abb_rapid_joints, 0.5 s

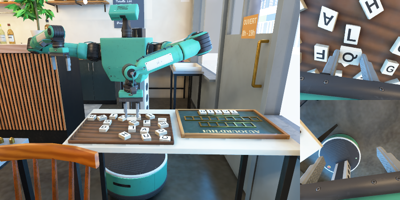R joints 108 70 -84 133 -69 102 -104, 387 -301 254, 0 0 -100, -18 -98 0, 110. L joints 105 42 -117 106 96 -71 77, 568 207 71, 1 0 -100, 29 -96 0, 43. Torso joints 568. Base. Camera 1423 529 429, -92 -25 -30, -26 97 -1
T_ROB_R: MoveAbsJ [108.4,70.2,-84.1,133.0,-69.4,102.1,-104.0], vmax, fine, tool0;
T_ROB_R: g_MoveTo 110.0;
T_ROB_L: MoveAbsJ [104.8,41.8,-116.6,105.9,95.8,-70.9,77.4], vmax, fine, tool0;
T_ROB_L: g_MoveTo 43.0;
Set_torso [567.8];
Set_base [0.0,0.0,0.0];

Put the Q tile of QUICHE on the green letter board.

T_ROB_R: MoveAbsJ [108.5,70.1,-84.1,132.9,-69.3,102.3,-104.0], vmax, fine, tool0;
T_ROB_L: MoveAbsJ [108.2,59.6,-119.5,111.2,93.0,-74.1,44.4], vmax, fine, tool0;
T_ROB_L: g_MoveTo 34.0;
Set_torso [566.2];
Set_base [-0.1,0.0,0.0];
